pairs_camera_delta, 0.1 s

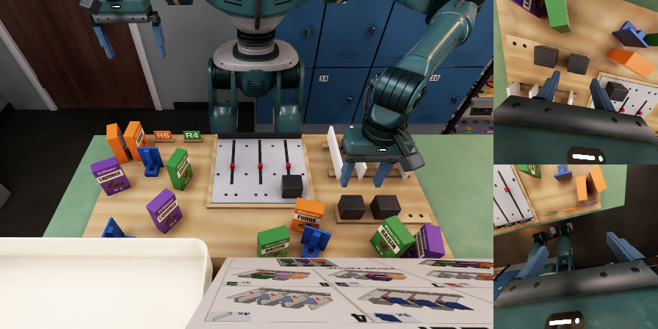R -256 -261 660, 1 65 76, -100 1 1, 110. L 236 33 590, 1 71 70, -100 0 1, 58. Base. Camera 1447, -1 -65 -76

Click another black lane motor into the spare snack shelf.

R: position x=+0 y=+0 z=+0 | L: position x=+50 y=+14 z=-4 rotation rx=+3.6 ry=+0.2 rz=-0.2 | base forward=+0 left=+0 turn_left=+0.0
